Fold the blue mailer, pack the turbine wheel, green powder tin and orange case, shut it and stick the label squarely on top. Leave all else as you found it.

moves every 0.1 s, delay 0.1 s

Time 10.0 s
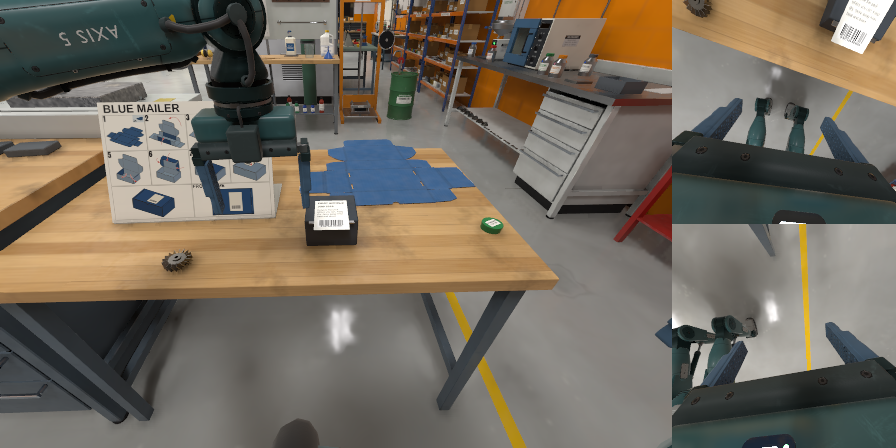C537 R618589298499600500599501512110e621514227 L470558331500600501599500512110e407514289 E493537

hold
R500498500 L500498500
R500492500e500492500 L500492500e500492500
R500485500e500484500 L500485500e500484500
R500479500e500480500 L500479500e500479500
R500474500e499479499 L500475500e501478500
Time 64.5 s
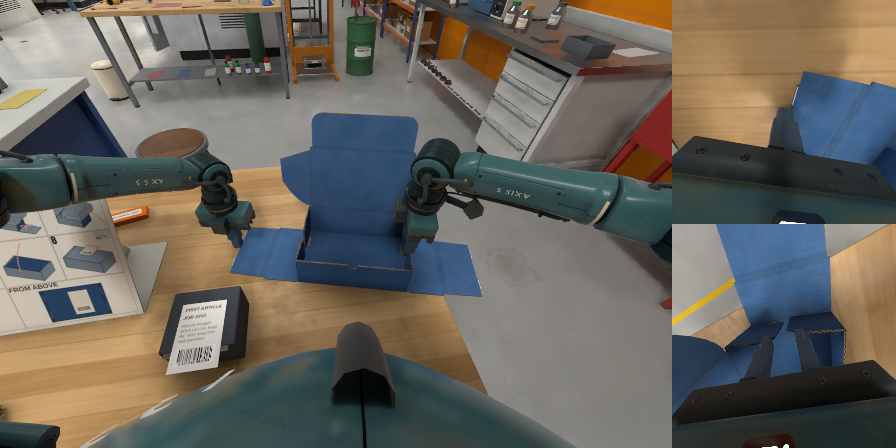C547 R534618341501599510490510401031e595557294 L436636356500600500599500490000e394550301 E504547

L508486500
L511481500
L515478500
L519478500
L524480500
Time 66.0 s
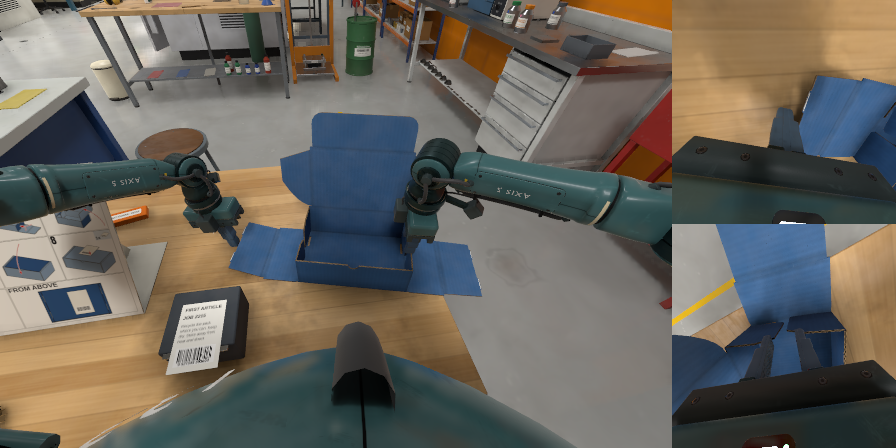C547 R534618341501599510490510401031e595557294 L434635355519598498598481490000e389553296 E504547

hold
hold
L509498501499500495500e499498499
L518494500499500489500e497500497
L522488499499500485500e494502494
L525482499498500482500
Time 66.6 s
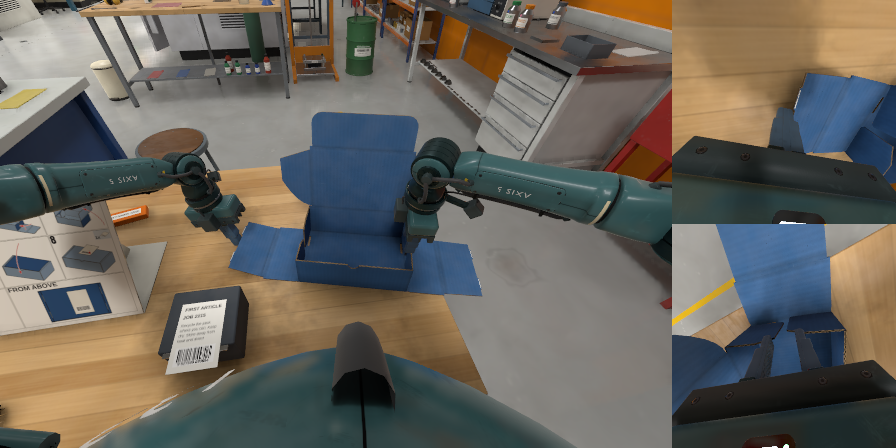C547 R534618341501599510490510401031e595557294 L438632355529596498595471490000e387552295 E504547

L532484498498500481500
L534490498499499482512
L528494499503497484500
L524495501506495487527
L524493501509493492500
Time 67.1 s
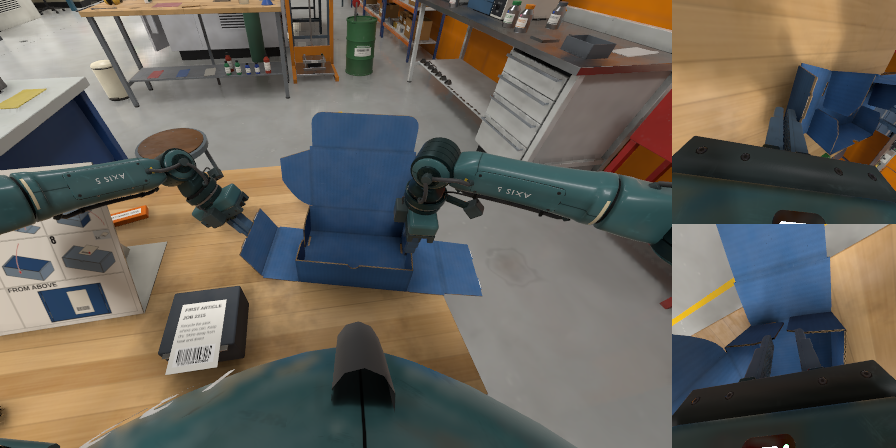C547 R534618341501599510490510401031e595557294 L452625354557582500582443492015e384556291 E504547

L521489502511492496524
L521487502512491499500
L522488502512490501515
L523492501512490501500e500484503
L524495501512491501500e505484508
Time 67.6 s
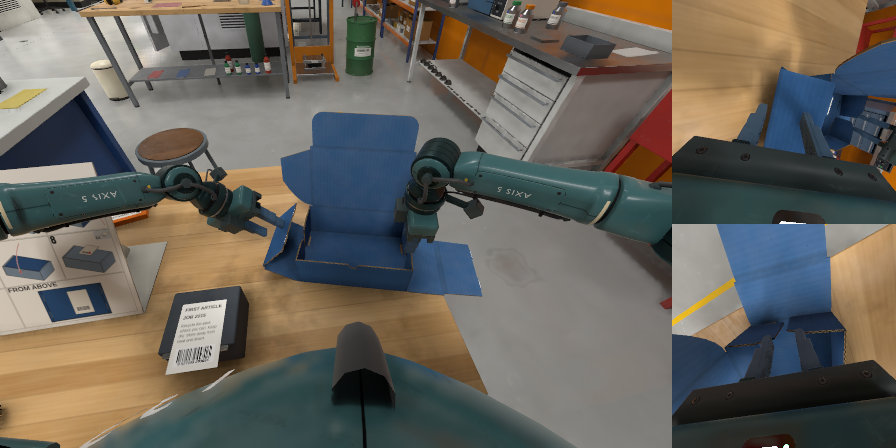C547 R534618341501599510490510401031e595557294 L463618354558576528580441492051e381551289 E504547

L526496500510494502500e509491511
L527498500507496503500
L527501500505497506500
L525502500503498511505
L520504500502499515500
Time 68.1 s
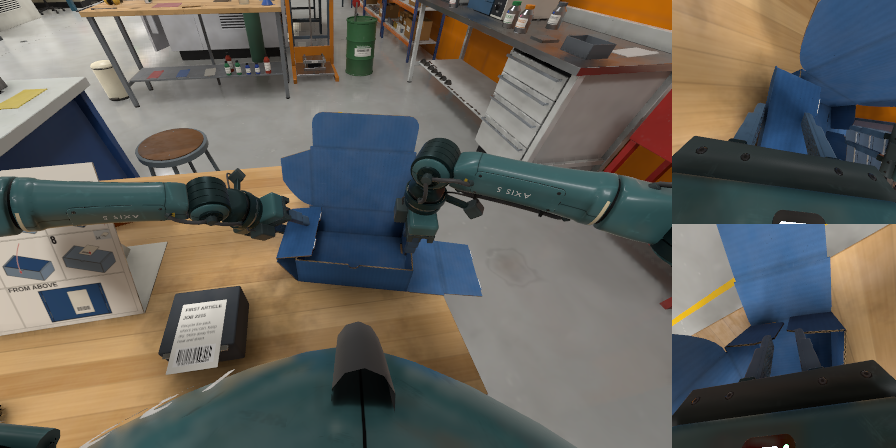C547 R534618341501599510490510401031e595557294 L476616353551573544584447491052e385550294 E504547

L516507501501500517507
L511509502501500518500
L507511502501500519492
L502514502501500518500
L497519502501500517481e525498513
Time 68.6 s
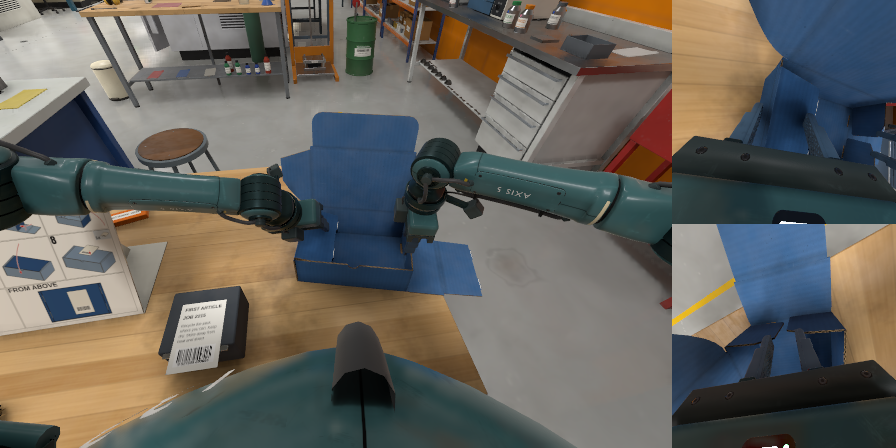C547 R534618341501599510490510401031e595557294 L484618352526584548596475490054e400549305 E504547

L495522502501500515500e521500510
L493522502500500512490
L491521502499500510490
L486524503499500510490
L483525504499499510490
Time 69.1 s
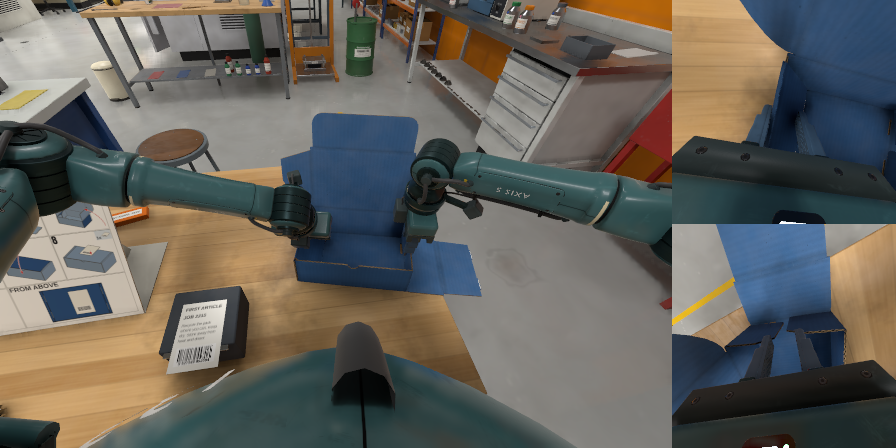C547 R534618342501599511490511401031e595557295 L481624354505585552599501489033e411548311 E504547

L480527504498499511490
L479530504497498510490
L480532504497497509500
L480535504497497509500
L480537504497497510490
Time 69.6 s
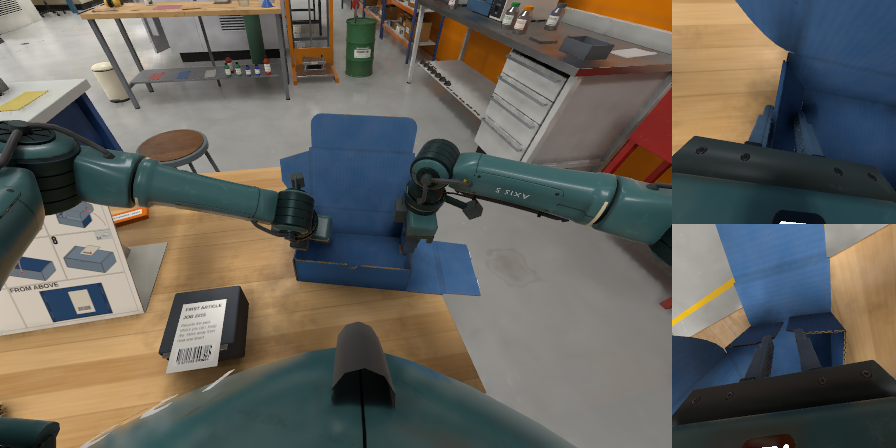C546 R534619342501599511490511401031e594557295 L480625354502585553599506488029e411549312 E504547

hold
R499503504499500500500 L499504504499500500490
L500503504499500499490
L499503504500500503490
L498504500500499505490
